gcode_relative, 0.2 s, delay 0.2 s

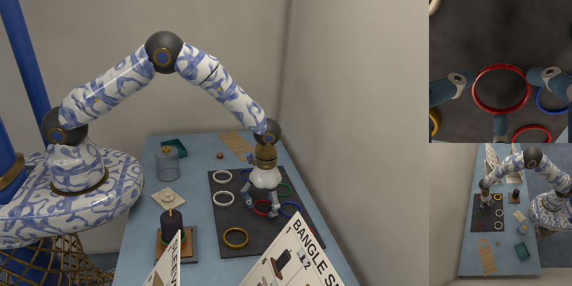R 598 -54 42, 3 0 -100, 98 -21 3, 63, tips 0 -39 146, 35 20 147, -35 20 147. Base. Camera 395 -754 673, 7 86 -50, 100 -9 -2

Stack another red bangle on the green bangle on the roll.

G91 G1 X-16.6 Y-5.6 Z29.2 A-0.9 B-7.6 C-0.9 S48.5
